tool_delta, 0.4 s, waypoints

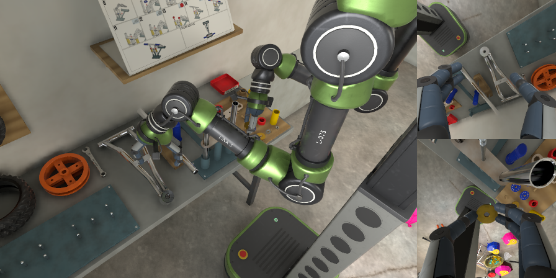R 167 739 684, -5 100 4, 13 -4 99, 29, tips 0 -24 145, 12 22 147, -12 22 146. L -115 696 501, 1 100 0, -100 1 -7, 84, tips 0 51 145, 12 -50 147, -12 -50 147. Base. Camera 960, 3 77 64, 100 -4 0

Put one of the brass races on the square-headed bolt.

R591490464504496485486t500508497i500492498m500494498 L500500500500500500501t500500500i500500500m500500500 B500500500
